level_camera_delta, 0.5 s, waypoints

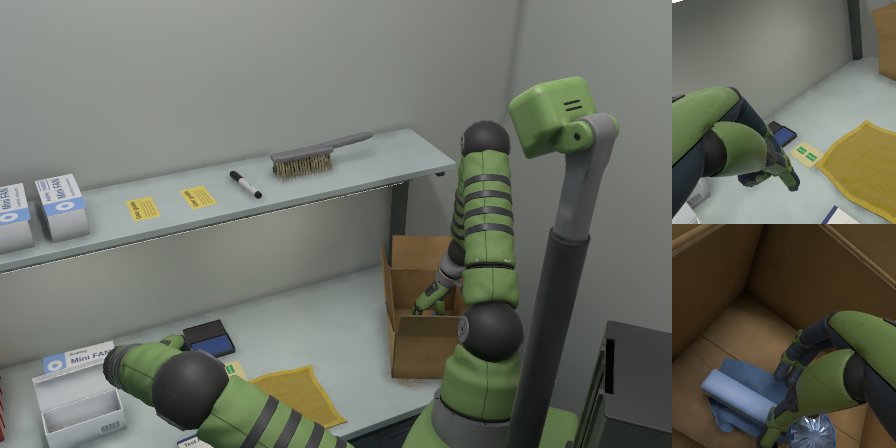R 289 1222 1414, 25 97 0, -96 25 -9, 52, tips 15 7 146, 23 75 144, 6 74 144. L -298 1061 1068, 27 94 23, -1 25 -97, 0, tips 16 -41 145, 14 -54 147, 7 -33 80. Camera 1283, 1 53 85, 100 -1 0

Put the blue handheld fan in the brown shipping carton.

R471303469502505495499t500500500i500501500m500500500 L500500500t497505499i500502499m500499501
